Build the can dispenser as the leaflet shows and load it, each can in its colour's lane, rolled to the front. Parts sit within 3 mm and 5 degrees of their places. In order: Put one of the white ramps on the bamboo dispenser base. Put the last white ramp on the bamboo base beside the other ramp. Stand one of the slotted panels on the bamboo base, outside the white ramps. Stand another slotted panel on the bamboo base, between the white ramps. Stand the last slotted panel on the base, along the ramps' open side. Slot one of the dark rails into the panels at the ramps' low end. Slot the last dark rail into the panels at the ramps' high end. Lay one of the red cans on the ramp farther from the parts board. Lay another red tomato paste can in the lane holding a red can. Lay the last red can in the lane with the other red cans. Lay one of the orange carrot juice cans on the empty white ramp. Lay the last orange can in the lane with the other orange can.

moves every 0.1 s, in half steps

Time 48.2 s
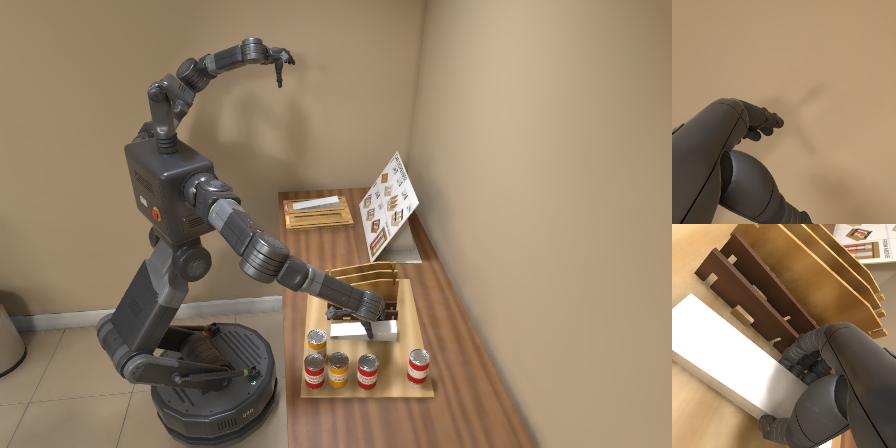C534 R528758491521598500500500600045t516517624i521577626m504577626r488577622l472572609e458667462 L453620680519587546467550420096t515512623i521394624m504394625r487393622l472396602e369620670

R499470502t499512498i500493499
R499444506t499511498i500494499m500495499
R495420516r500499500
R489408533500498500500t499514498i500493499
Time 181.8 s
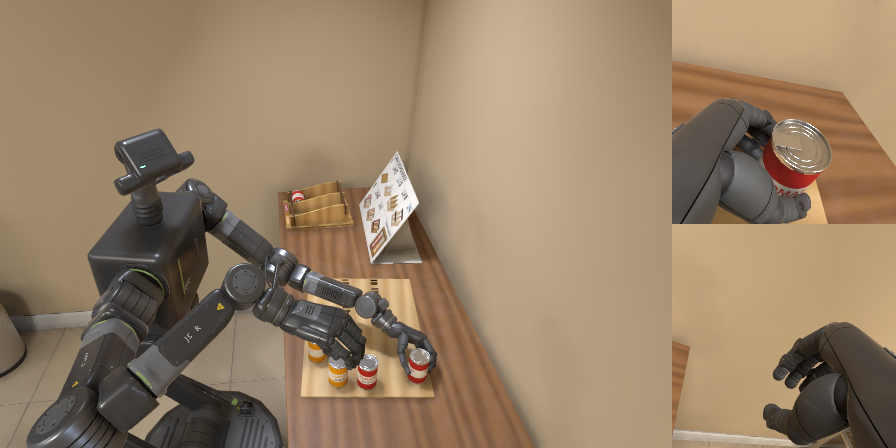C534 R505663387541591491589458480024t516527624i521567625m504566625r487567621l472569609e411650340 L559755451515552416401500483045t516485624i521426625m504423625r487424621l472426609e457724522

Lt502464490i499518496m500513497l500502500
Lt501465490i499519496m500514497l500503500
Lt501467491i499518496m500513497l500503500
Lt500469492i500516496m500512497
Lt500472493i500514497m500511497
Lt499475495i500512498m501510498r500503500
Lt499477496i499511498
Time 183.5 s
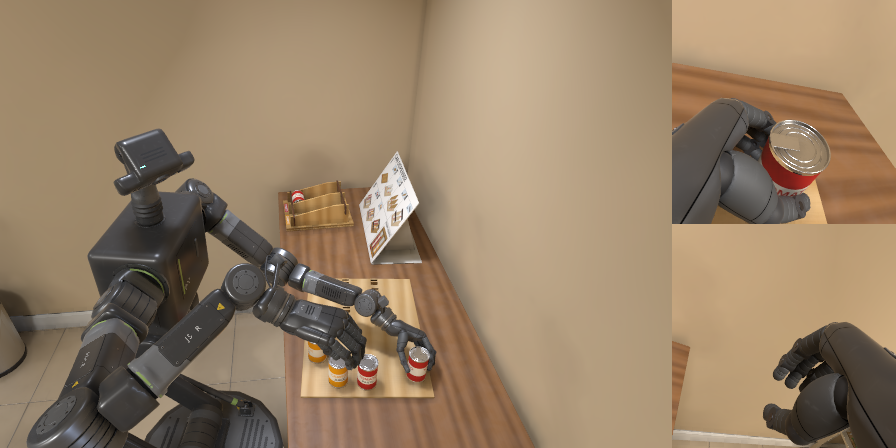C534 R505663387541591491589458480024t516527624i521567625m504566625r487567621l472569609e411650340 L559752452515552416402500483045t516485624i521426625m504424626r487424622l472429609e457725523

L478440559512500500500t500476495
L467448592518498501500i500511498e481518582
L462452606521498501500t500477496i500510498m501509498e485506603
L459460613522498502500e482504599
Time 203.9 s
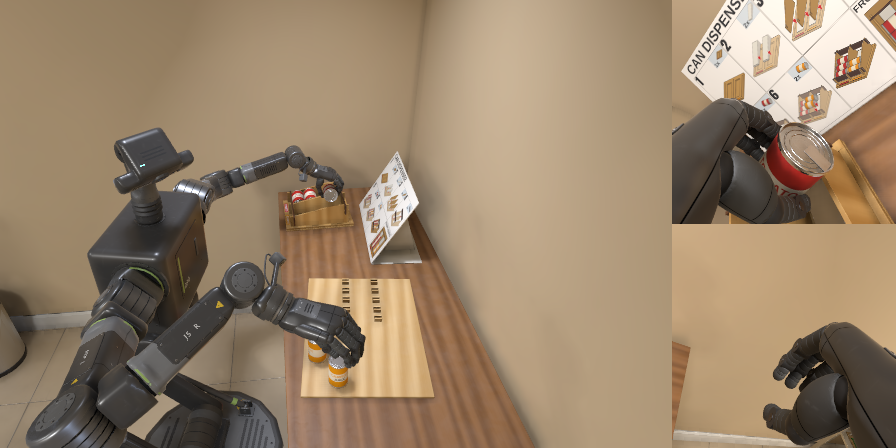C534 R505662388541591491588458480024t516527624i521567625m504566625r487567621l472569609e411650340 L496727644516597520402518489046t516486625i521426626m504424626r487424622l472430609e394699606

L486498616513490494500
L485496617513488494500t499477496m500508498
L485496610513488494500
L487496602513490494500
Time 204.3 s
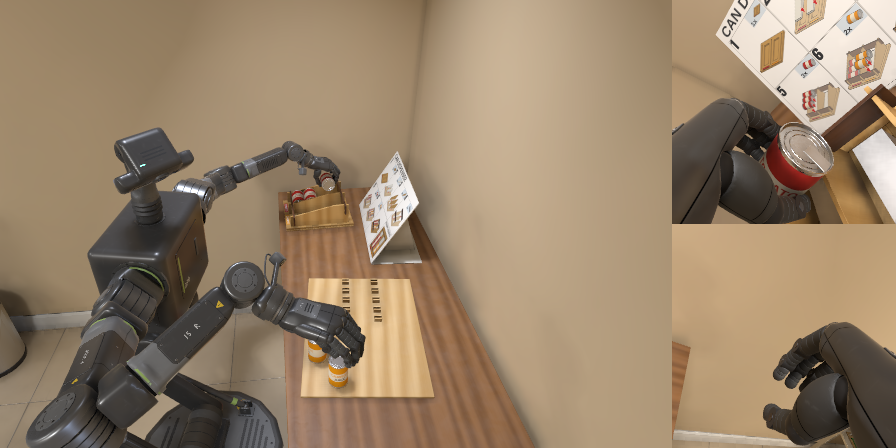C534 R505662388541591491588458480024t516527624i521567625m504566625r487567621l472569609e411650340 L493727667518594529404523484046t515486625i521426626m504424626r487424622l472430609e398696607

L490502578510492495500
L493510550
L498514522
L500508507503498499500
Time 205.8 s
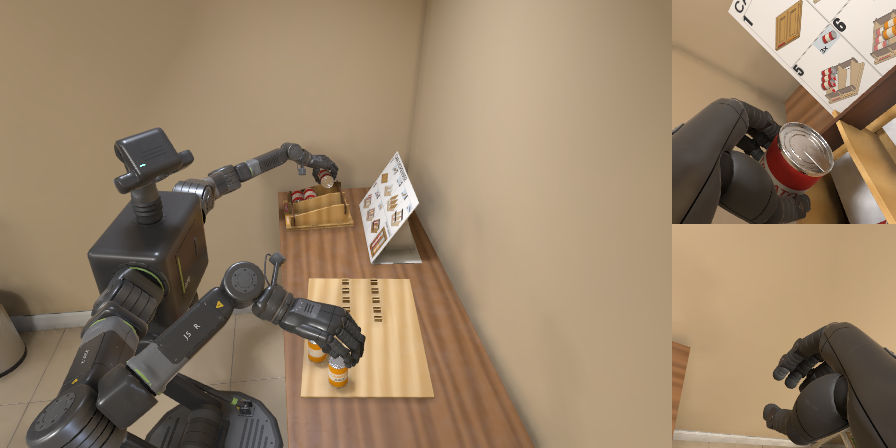C534 R505662388541591491588458480024t516527624i521567625m504566625r487567621l472569609e411650340 L492730676519592533405526482046t515486625i521426626m504424626r487424622l472430609e401695607

hold
hold
L501496494t499476496
L502496492
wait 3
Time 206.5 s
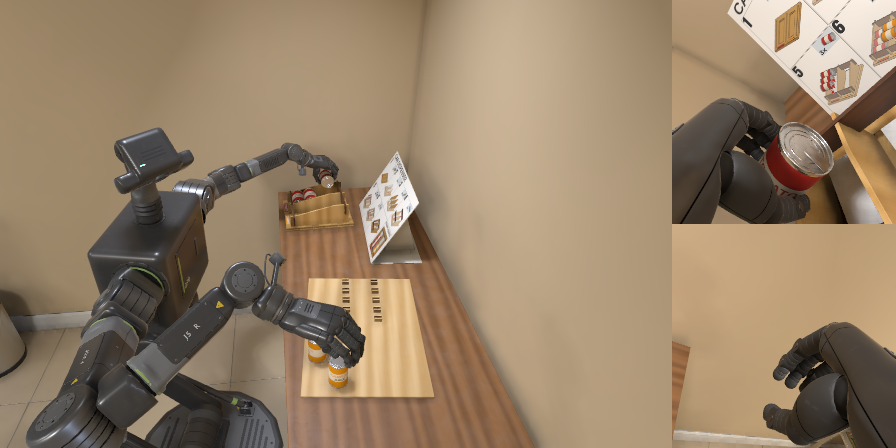C534 R505662388541591491588458480024t516527624i521567625m504566625r487567621l472569609e411650340 L492730675519592533405526482046t515486625i521426626m504424626r487424622l472430609e401695607

L496494500504498500500
L495494501
L495506501504498500500
L498520499502500501500
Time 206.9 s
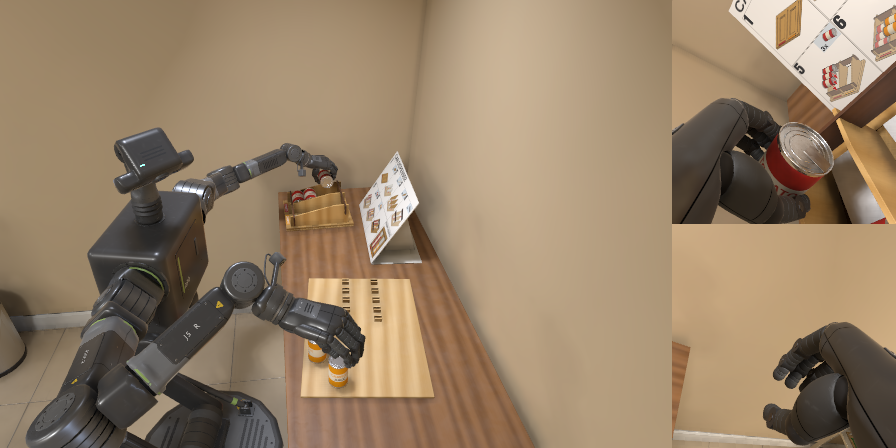C534 R505662388541591491588458480024t516527624i521567625m504566625r487567621l472569609e411650340 L491730676518592536405526482046t515486625i521426626m504424626r487424622l472430609e400696607

L500528500
L501524503
L499520502503500499500
L499518497504500500500
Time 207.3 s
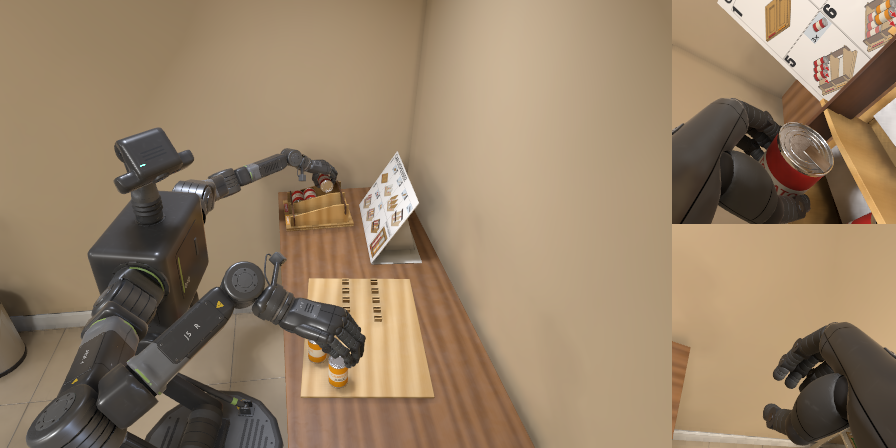C534 R505662388541591491588458480024t516527624i521567625m504566625r487567621l472569609e411650340 L491736677518591536405526482046t515486625i521426626m504424626r487424622l472430609e401698606

L500522493512500503500
L502526489519500504500e483510497
L503530488521500504500
L502530489518500501500
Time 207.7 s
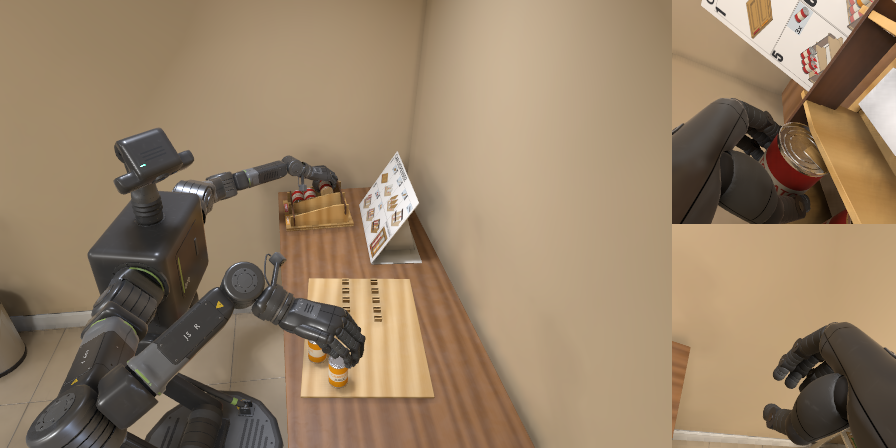C534 R505662388541591491588458480024t516527624i521567625m504566625r487567621l472569609e411650340 L491742676516587546405526485046t515486625i521426626m504424626r487424622l472430609e398700605

L502532492513500501500
L500532496509500501500
L499522497
L499510497
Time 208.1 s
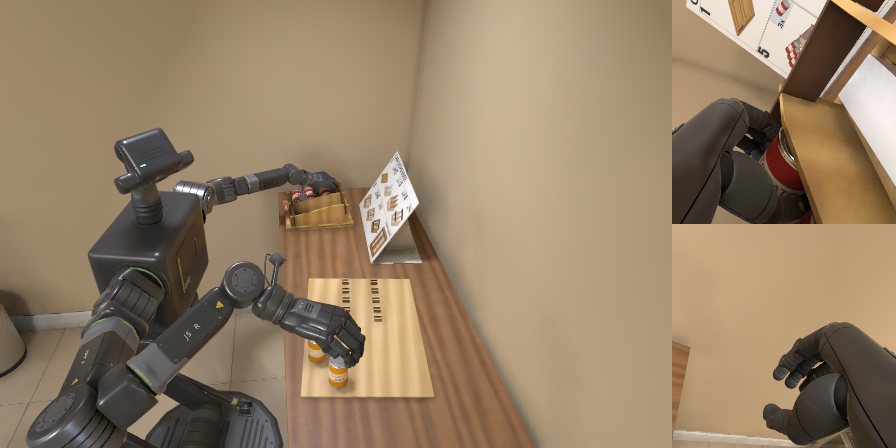C534 R505662388541591491588458480024t516527624i521567625m504566625r487567621l472569609e411650340 L491747675516585551404526486046t515486625i521426626m504424626r487424622l472430609e398704604

L499502497
Lt499477496r501503500
hold
hold
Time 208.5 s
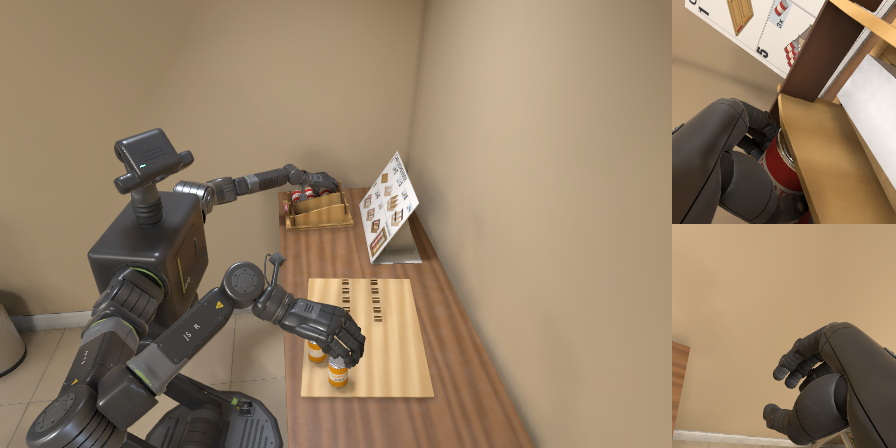C534 R505662388541591491588458480024t516527624i521567625m504566625r487567621l472569609e411650340 L491747675516585551404526486046t514486625i521426626m504424626r488424622l472430609e398704604

L504502500
L507502500t500478496i500510498
L507500500
hold
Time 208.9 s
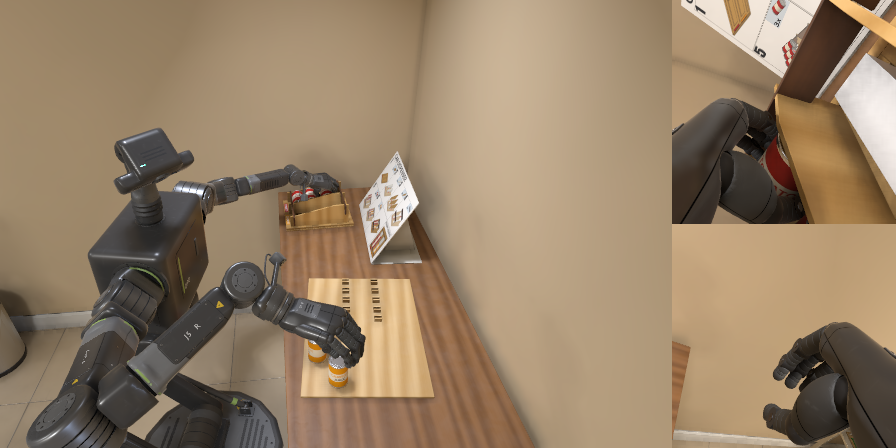C534 R505662388541591491589458480024t516527624i521567625m504566625r487567621l472569609e411650340 L492748675515585551404526486046t514486625i521426626m504424626r488424622l472430609e399704603

hold
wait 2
Lt501477496i500511498r500504499
L501498498t500488499i500505499m500504499r500502500
Lt499500500i499500500m500501500r500500501
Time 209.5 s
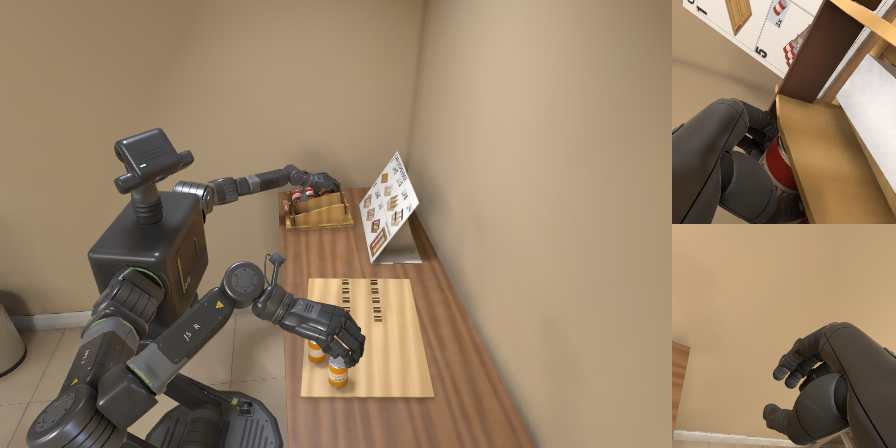C534 R505662388541591491588458480024t516527624i521567625m504566625r487567621l472569609e411650340 L492748675516585551404526486047t515486625i521426626m504424626r488424622l472430609e399704603

Lt499501500i500499500m500499500r500499500l500499500
Lt500501500i500498500m500498500r500498500l500498500
Lt500501500i500498500m500498500r500497499l500497500
Lt500502500i500498500m500497500r500497500l500496500
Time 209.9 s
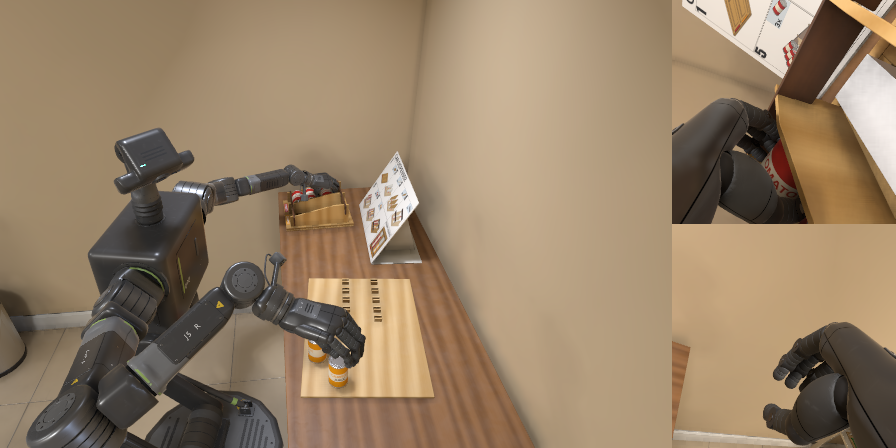C534 R505662388541591491588458480024t516527624i521567625m504566625r487567621l472569609e411650340 L492748676516585551404526486052t514488625i521422626m504421626r488422622l472428609e400704603

Lt500503499i500495499m500496499r500496500l500491500
Lm500497499r500497500l500489500
Li500497500
Lt501503500
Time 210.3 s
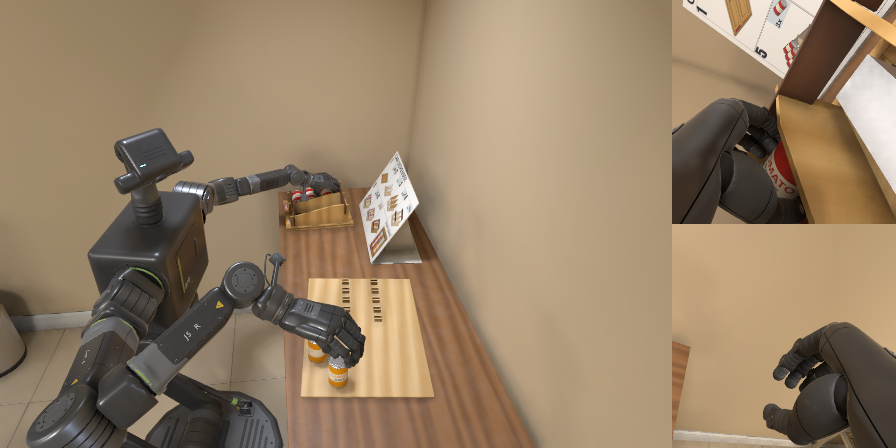C534 R505662388541591491588458480024t516527624i521567625m504566625r487567621l472569609e411650340 L492748676516585551404526486054t515488624i521418625m504420625r488418622l472417609e400704603

L499486497i500501500
L497466498i500501500
L493438496t500503500
L492412490t500499500
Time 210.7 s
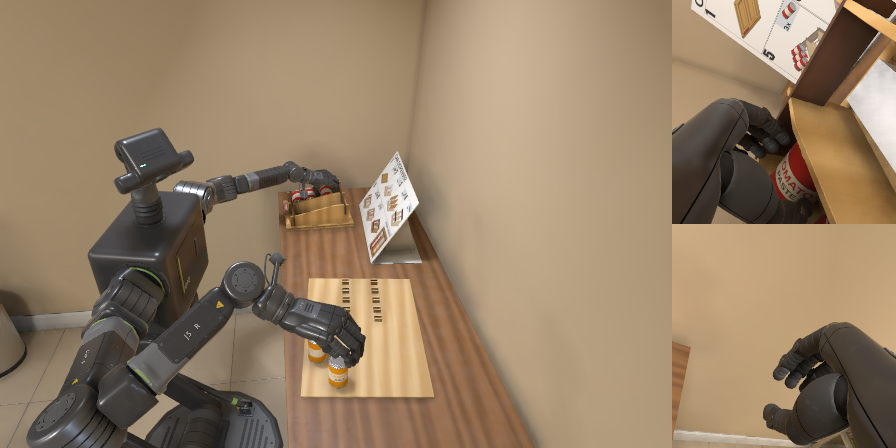C534 R505662388541591491588458480024t516527624i521567625m504566625r487567621l472569609e411650340 L492743675516585551404526486057t515490624i521418625m504418625r488418622l472416609e398702604

L494408468496502502500t500504500i500494500m500494500r500494500l500493500
L495424434490506505500t500507500i500490500m500491500r500490500
L500454404484508507500l501495499
L503482387483508509500i500496500l500497499
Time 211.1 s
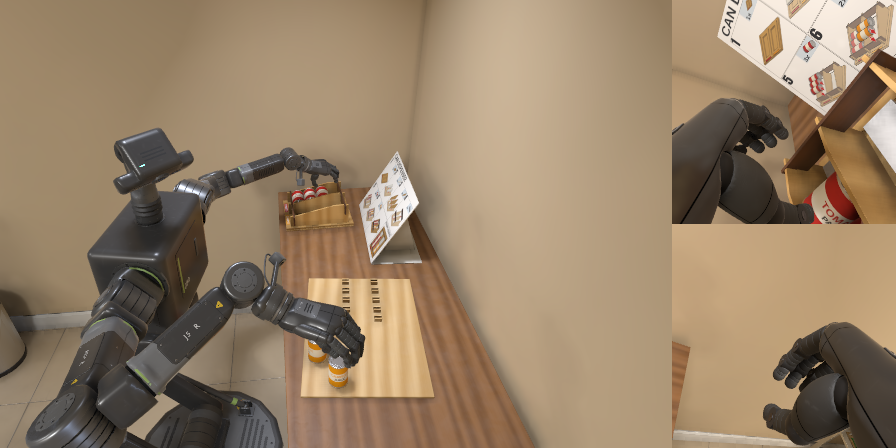C534 R505662388541591491588458480024t516527624i521567625m504566625r487567621l472569609e411650340 L491728665515588546403523488071t515496624i521410625m504410625r488409622l472410609e392699605

L504500378480508509500l500497499
L505508377480508509500t500501500
L506506375479508508500
L507508373480510509500
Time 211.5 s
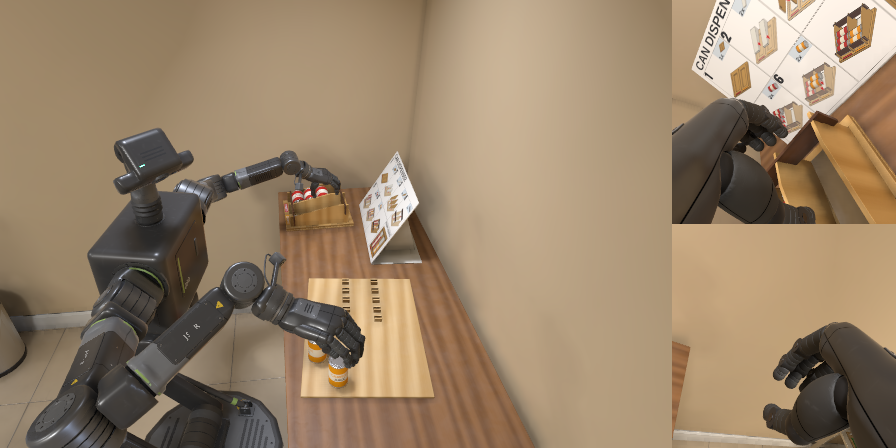C534 R505662388541591491588458480024t516527624i521567625m504566625r487567621l472569609e411650340 L491729641512593534402516491074t515498624i521409625m504409625r488408622l472407608e388703604

L506508375480510509500e498500499
L506510378480510509500e502496501
L506508378479510508500e505494503
L506506378479510508500
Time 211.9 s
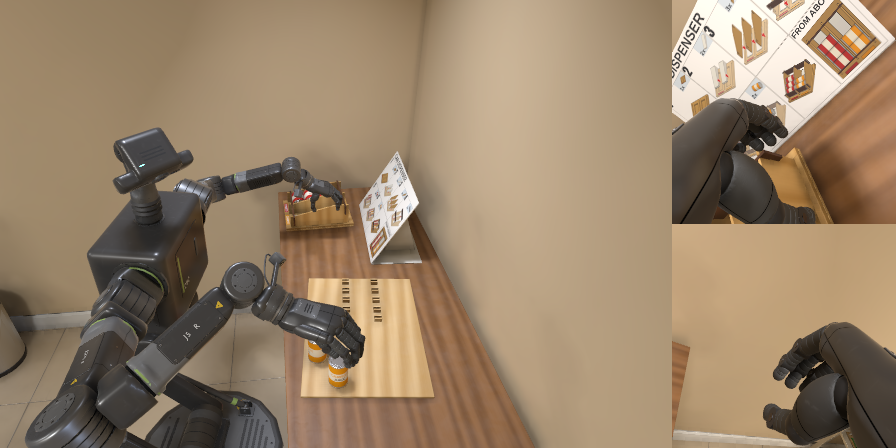C534 R505662387541591491588458480024t516527624i521567625m504566625r487567621l472569609e411650340 L492731616509597521401510496074t515498624i521409625m504409625r488408622l472407608e388703603

L506506378480508509500
L506506378480508509500
L506508378479510508500
L505508379479510508500
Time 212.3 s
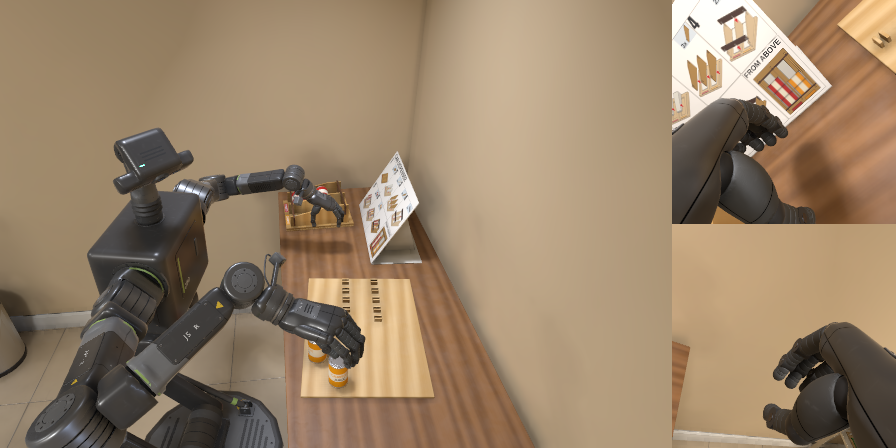C534 R505662387541591491588458480024t516527624i521567625m504566625r487567621l472569609e411650340 L493733592504600507400504500074t515498624i521409625m504409625r488408622l472407608e392702604

L505508379480510509500
L506508378479510511500
L506508378477512512500
L508508379474516512500
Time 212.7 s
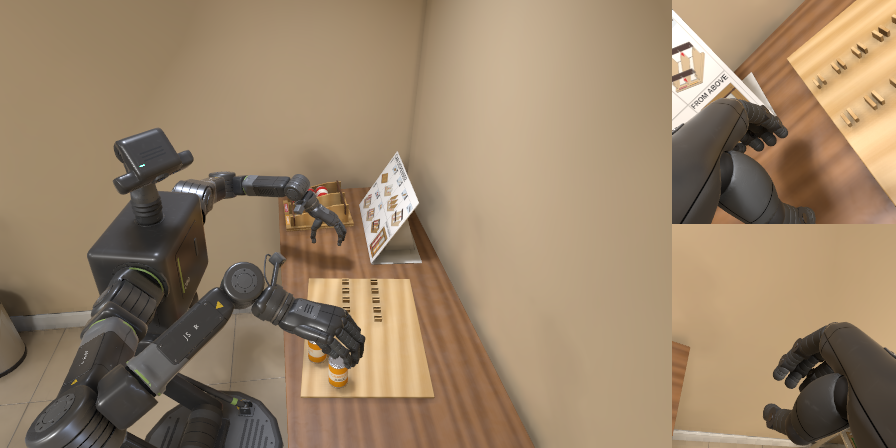C534 R505662387541591491588458480024t516527624i521567625m504566625r487567621l472569609e411650340 L494735568497600494400497507074t515498624i521409625m504409625r488408622l472407608e401699606

L508508379472518511500
L507508380471520513500
L507508380469524516500
L508508386469526516500
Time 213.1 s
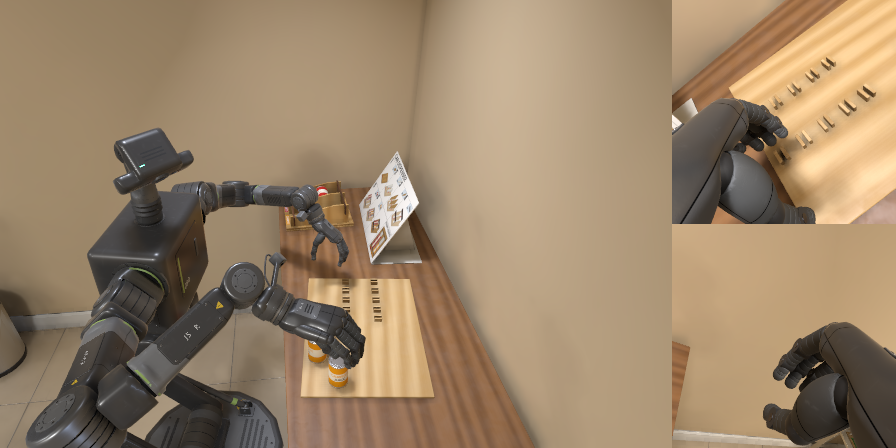C534 R505662387541591491588458480024t516527624i521567625m504566625r487567621l472569609e411650340 L494737543485596476403491522074t515498624i521409625m504409625r488408622l472407608e413707600

L509508393469526516500
L507508399469526516500
L506508405471526517500
L507508411471526517500
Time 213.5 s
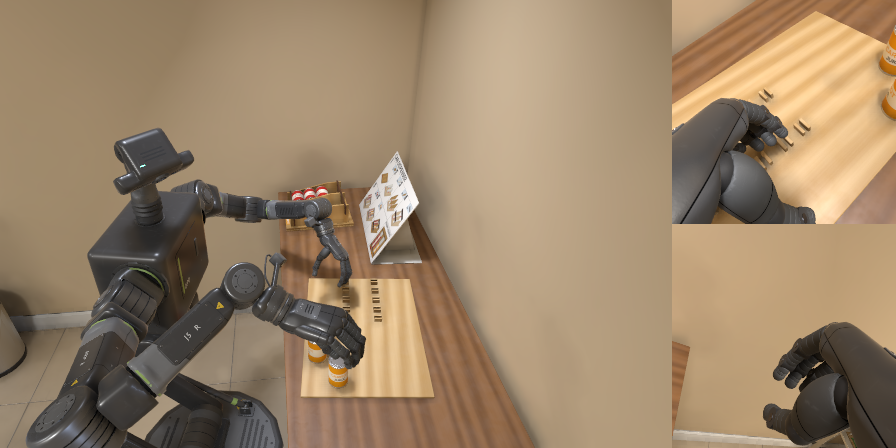C534 R505662387541591491588458480024t516527624i521567625m504566625r487567621l472569609e411650340 L495738523469587462410486541074t515498624i521409625m504409625r488408622l472407608e425717590

L508508414471526517500
L506508417471526517500
L506508420472526516500
L505508419472528516500
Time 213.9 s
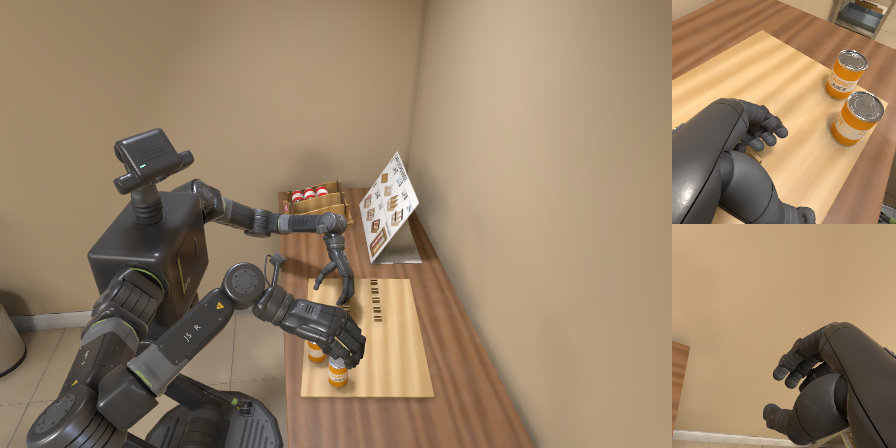C534 R505662387541591491589458480024t516527624i521567625m504566625r487567621l472569609e411650340 L496739506452574453421486559074t515498624i521409625m504409625r488408622l472407608e435723578

L506508420472526516500
L505510419471526517500
L505510421471526517500
L505510419471528517500
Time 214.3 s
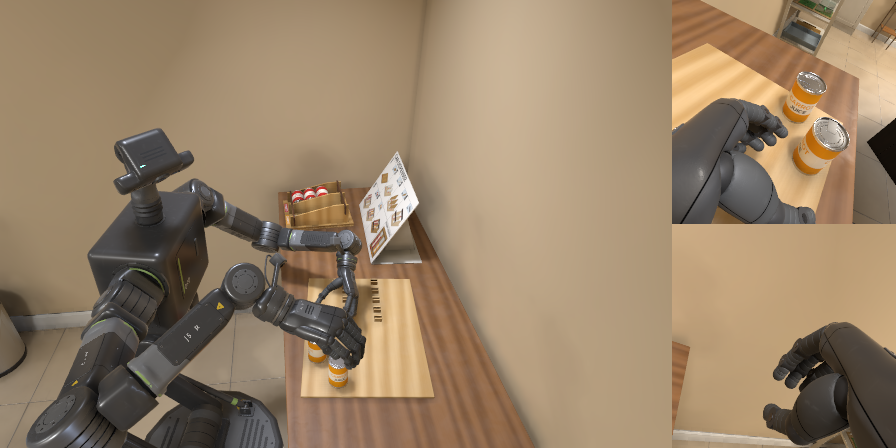C534 R505663387541591491589458480024t516527624i521567625m504566625r487567621l472569609e411650340 L497741490435558451435491575074t515498624i521409625m504409625r488408622l472407608e444727563

L506508424473526514500
L503506429476522513500
L499508443481518512500
L491514462489512507500
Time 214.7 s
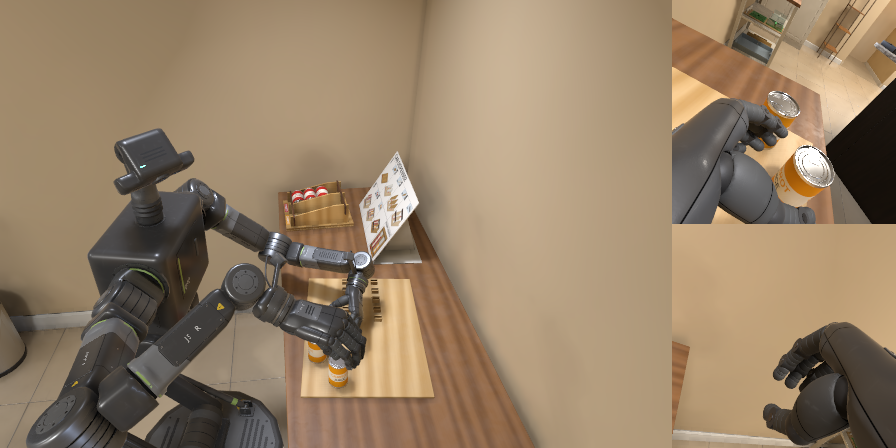C534 R505663387541591491589458480024t516527624i521567625m504566625r487567621l472569609e411650340 L497742476422543454448498586074t515498624i521409625m504409625r488408622l472407608e452727547

L487516478
L490510494497500501500
L496502500
hold
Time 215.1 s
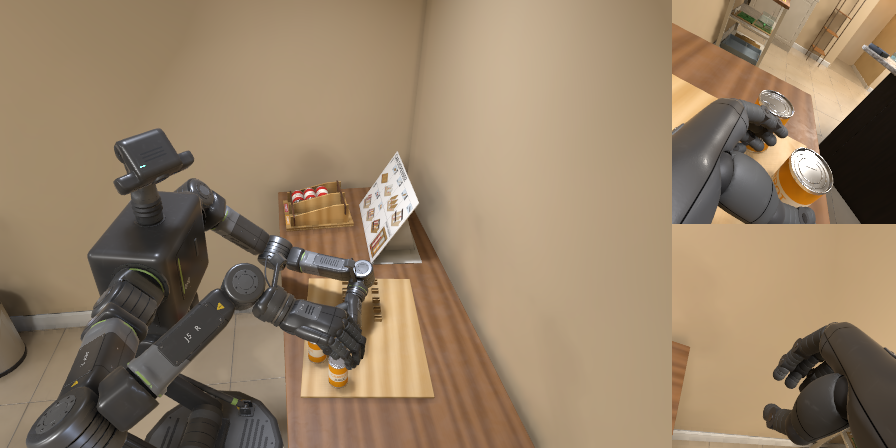C534 R505663387541591491589458480024t516527624i521567625m504566625r487567621l472569609e411650340 L496744473421540455450500587074t515498624i521409625m504409625r488408622l472407608e451728545

hold
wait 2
L498498503
L497498505
hold
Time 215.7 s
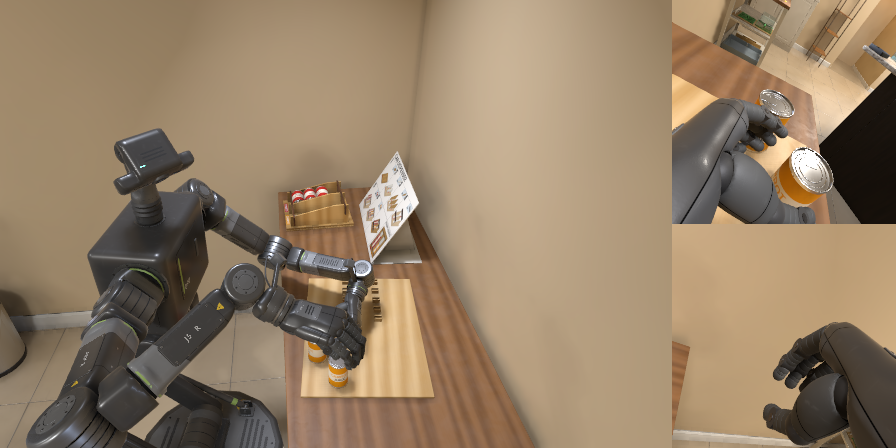C534 R505663387541591491589458480024t516527624i521567625m504566625r487567621l472569609e411650340 L496744473421540454450500587074t515498624i521409625m504409625r488408622l472407608e451728545

L498498503
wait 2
L490512497
L480524490
L470534484
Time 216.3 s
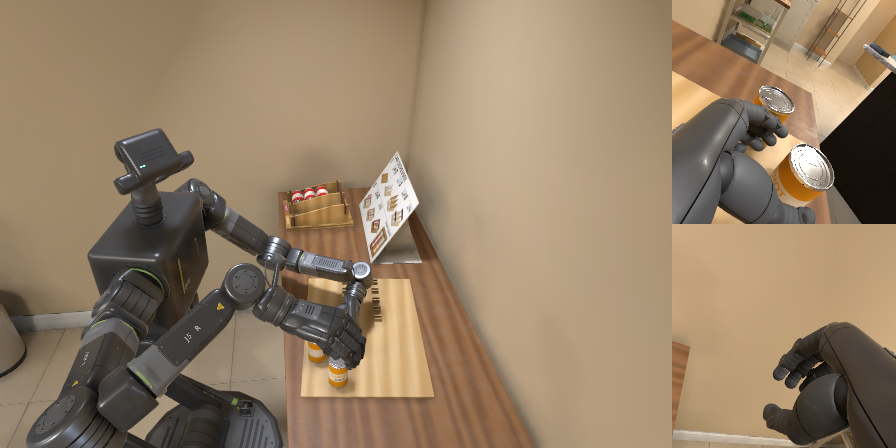C534 R505663387541591491589458480024t516527624i521567625m504566625r487567621l472569609e411650340 L494747472421540454450500587074t515498624i521409625m504409625r488408622l472407608e450729545

L470532484
L473528486
L477524491
L486514496
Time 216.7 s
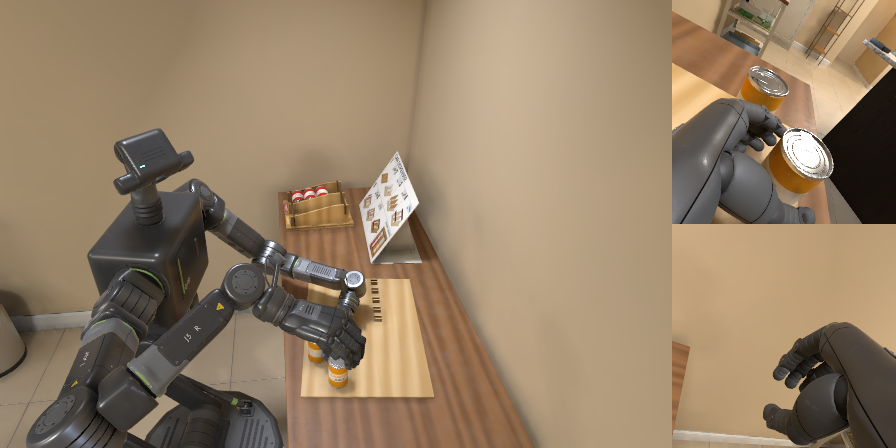C534 R505663387541591491589458480024t516527624i521567625m504566625r487567621l472569609e411650340 L489752469421540454450500587074t515498624i521409625m504409625r488408622l472407608e446733544

hold
L499498502501500498500
Lt500496500i500503500m500503500r500502500l500503501
Lt500491500i500508500m500509500r500508500l500508501
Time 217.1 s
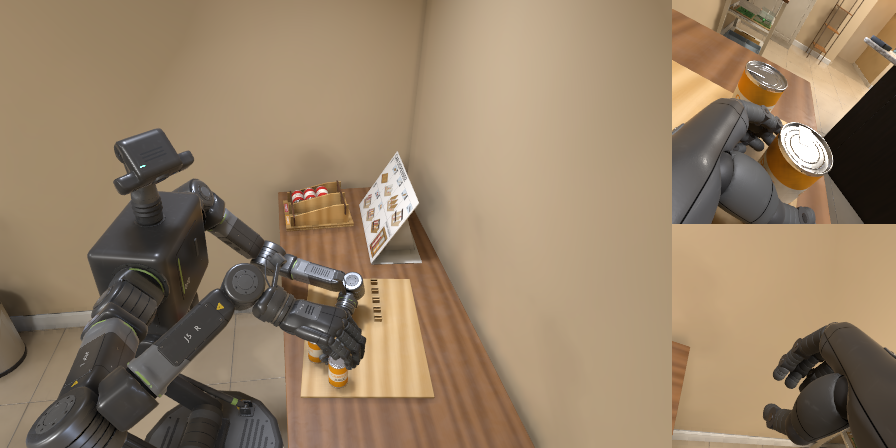C534 R505663387541591491589458480024t516527624i521567625m504566625r487567621l472569609e411650340 L488753469421541455450500587073t515497624i521409625m504410625r488408622l472408608e445733544

Lt500487500i500512500m500512500r500511500l500511501
Lt500488500i500512500m500512500r500511500l500513500
Lt500489500i500511500m500510500r500512500l500505500
Li500503500m500501500r500505500l500502500
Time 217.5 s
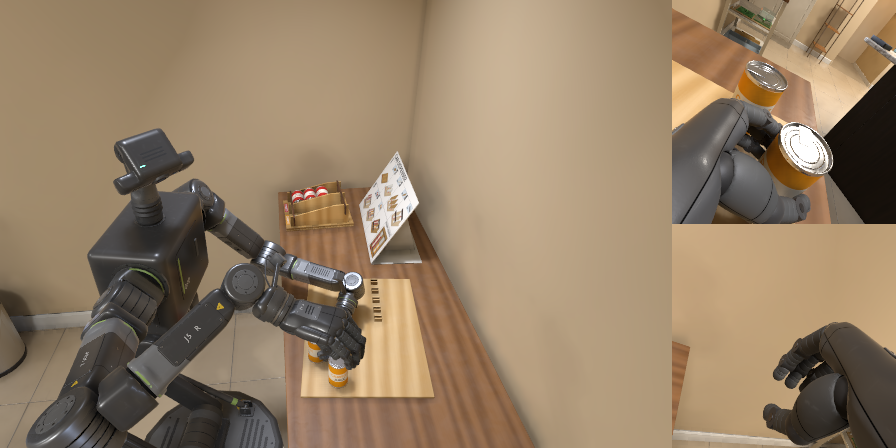C534 R505663387541591491589458480024t516527624i521567625m504566625r487567621l472569609e411650340 L488753469421541455450500587049t515486625i521423626m504422626r488422622l472422609e445733544

Lt501479497i500507499m500503499r500503499
Lt503465491i499513497m500506498r500504499
Li499514497m500508498
Lt502464489i499520496m501514497l500503500
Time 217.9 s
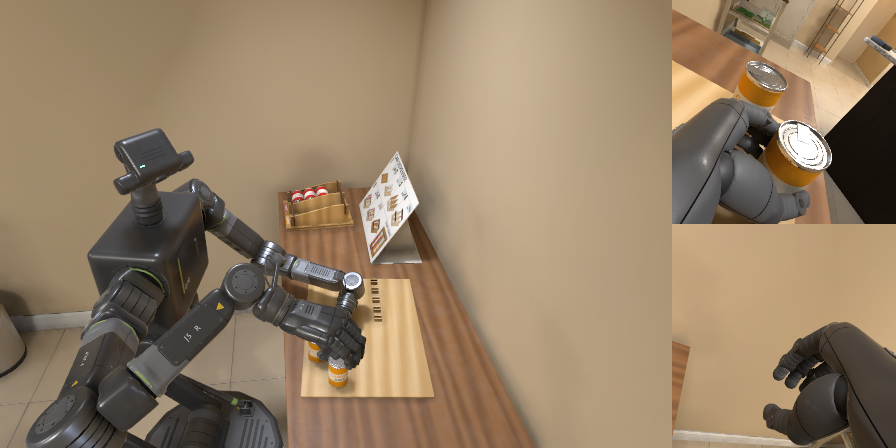C534 R505663387541591491589458480024t516527624i521567625m504566625r487567621l472569609e411650340 L488753469421541455450500587046t517483624i521422625m504421625r487422622l472421609e445733544

Ll500505500
Lt500466490l500505500
Lt500467490
Lt499469491i500518496m500512497
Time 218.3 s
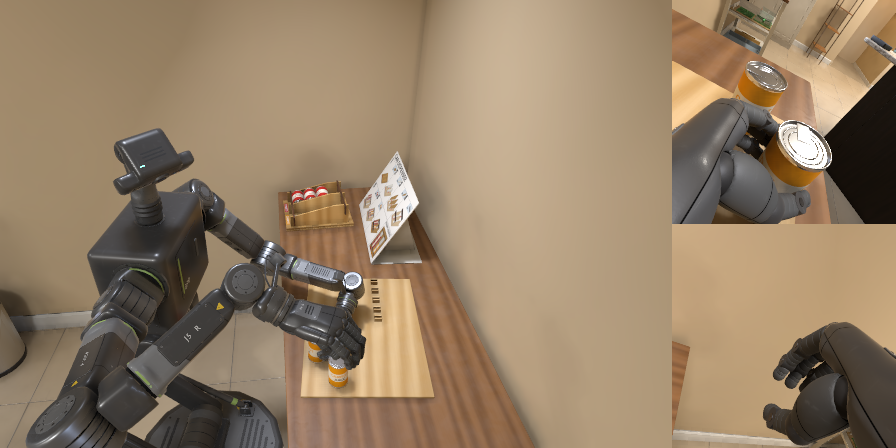C534 R505663387541591491589458480024t516527624i521567625m504566625r487567621l472569609e411650340 L488753469421541455450500587046t517483625i521423625m504422625r487422622l472427609e445733544

L499488502t499471493i500516497
L499468502t498473493m500511498
L497452517504494498500i500515497r501504499
L489450545513486494500t499474494i500514498m501510498
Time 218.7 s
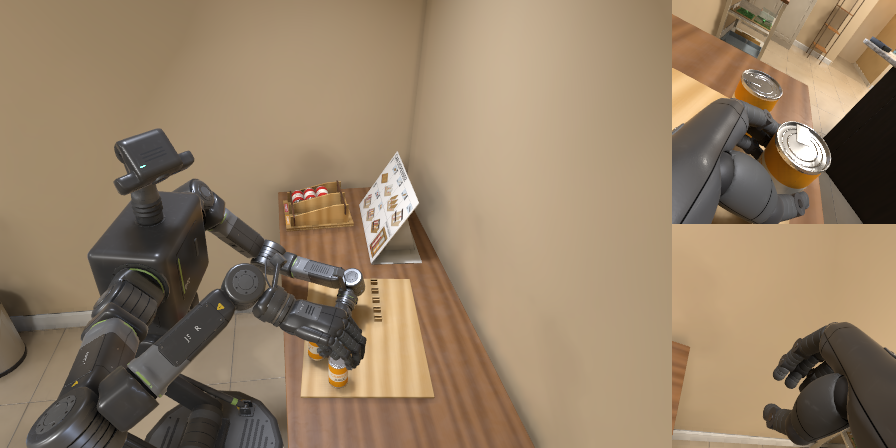C534 R505663387541591491589458480024t516527624i521567625m504566625r487567621l472569609e411650340 L488749469422542454449499586046t515483624i521423625m503421626r487422622l472427609e445733546

L483458571520478491500
L476466586523474488500
L476470590526472488500
L475474592527472486500
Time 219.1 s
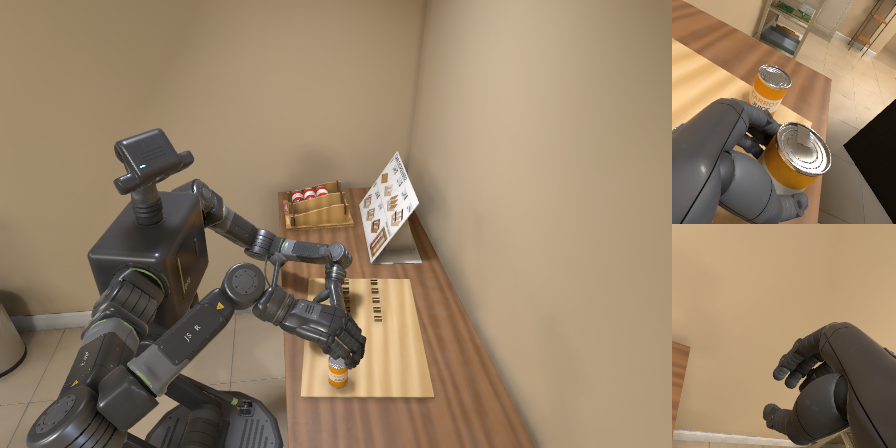C534 R505663387541591491589458480024t516527624i521567625m504566625r487567621l472569609e411650340 L485743484433555449435491576046t514484624i521424626m504421626r488421622l472427609e436732564

L476474590527472486500t502474494i499513497r500504500
L476476590527472486500
L477474589529472487500
L476474590529472487500t502472493i500515497m500511497
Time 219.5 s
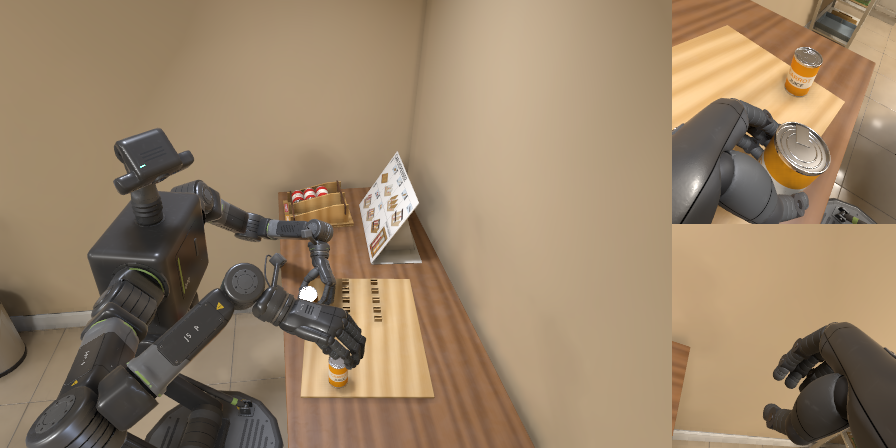C534 R505663387541591491589458480024t516527624i521567625m504566625r487567621l472569609e411650340 L481739502449570450421485559046t515484624i521423625m504421626r487422622l472427609e424726582

L476476590526472488500t502470492m500512497r501505499
L477478589526472488500
L476478590529472487500e433438565
L476476593530472485500
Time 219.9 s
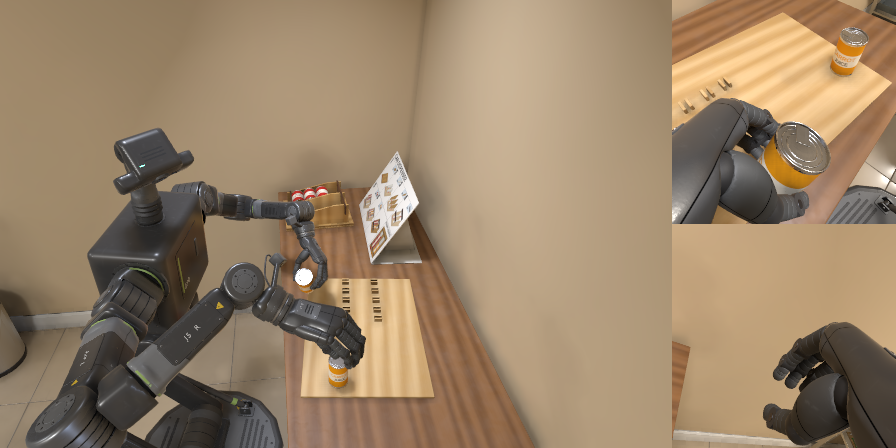C534 R505662387541591491589458480024t516527624i521567625m504566625r487567621l472569609e411650340 L477735520466583456409483539046t515483624i521423625m504422626r488422622l472427609e411714596

L477478596529472487500
L479480600529472487500e421438541
L481482605530474485500e416468519
L482482611528474484500t501472493
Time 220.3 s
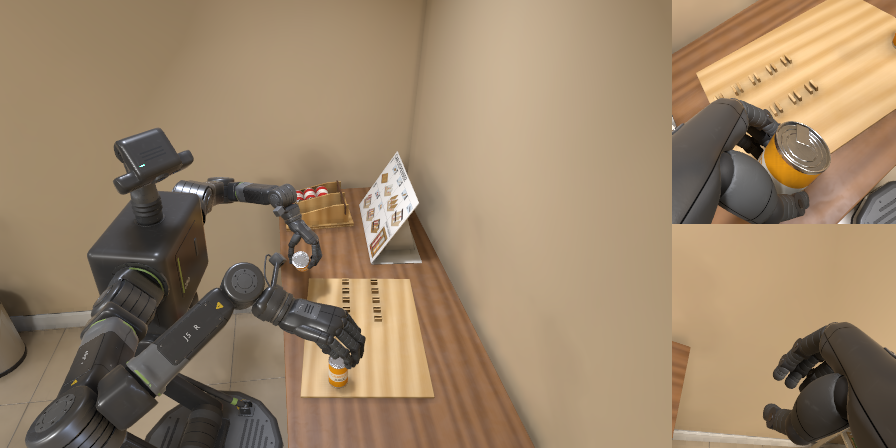C534 R505662387541591491589458480024t516527624i521567625m504566625r487567621l472569609e411650340 L473731540482593468402487518046t515483624i521423625m504422626r488422622l472427609e396703604

L486484616530476485500
L486488620529476487500
L489492622529478487500
L491494623526478488500
